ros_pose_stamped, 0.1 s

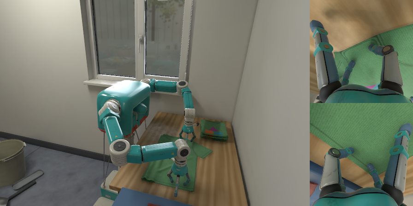R 512 -379 818, 0 0 -100, 100 8 0, 49, tips 0 -31 123, 93 0 111, 0 31 123, -90 0 114. L 478 37 816, 0 0 -100, 100 7 0, 48, tips 0 31 123, 94 0 111, 0 -31 123, -95 0 110. Base. Camera 624 -1112 1560, -31 87 -38, 94 34 3
right_pose: {position: {x: 0.5115, y: -0.3790, z: 0.8176}, orientation: {x: 0.680, y: 0.734, z: 0.001, w: 0.001}}
right_gripper: {position: 0.0488}
right_thumb: {thumb_x: 0.0000, thumb_y: -0.0312, thumb_z: 0.1229}
right_index: {index_x: 0.0932, index_y: 0.0000, index_z: 0.1112}
right_middle: {middle_x: 0.0000, middle_y: 0.0310, middle_z: 0.1229}
right_ring: {ring_x: -0.0903, ring_y: 0.0000, ring_z: 0.1136}
left_pose: {position: {x: 0.4781, y: 0.0367, z: 0.8157}, orientation: {x: 0.681, y: 0.733, z: 0.002, w: 0.002}}
left_gripper: {position: 0.0481}
left_thumb: {thumb_x: 0.0000, thumb_y: 0.0307, thumb_z: 0.1230}
left_index: {index_x: 0.0936, index_y: 0.0000, index_z: 0.1109}
left_middle: {middle_x: 0.0000, middle_y: -0.0308, middle_z: 0.1228}
left_ring: {ring_x: -0.0950, ring_y: 0.0000, ring_z: 0.1097}
base: {forward: 0.0000, left: 0.0000, turn_left: 0.000}

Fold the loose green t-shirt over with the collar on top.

right_pose: {position: {x: 0.5112, y: -0.3788, z: 0.8145}, orientation: {x: 0.679, y: 0.734, z: 0.001, w: 0.001}}
right_gripper: {position: 0.0492}
right_thumb: {thumb_x: 0.0000, thumb_y: -0.0318, thumb_z: 0.1228}
right_index: {index_x: 0.0964, index_y: 0.0000, index_z: 0.1081}
right_middle: {middle_x: 0.0000, middle_y: 0.0311, middle_z: 0.1229}
right_ring: {ring_x: -0.0940, ring_y: 0.0000, ring_z: 0.1102}
left_pose: {position: {x: 0.4777, y: 0.0366, z: 0.8127}, orientation: {x: 0.681, y: 0.733, z: 0.002, w: 0.002}}
left_gripper: {position: 0.0483}
left_thumb: {thumb_x: 0.0000, thumb_y: 0.0312, thumb_z: 0.1231}
left_index: {index_x: 0.0966, index_y: 0.0000, index_z: 0.1079}
left_middle: {middle_x: 0.0000, middle_y: -0.0311, middle_z: 0.1229}
left_ring: {ring_x: -0.0961, ring_y: 0.0000, ring_z: 0.1088}
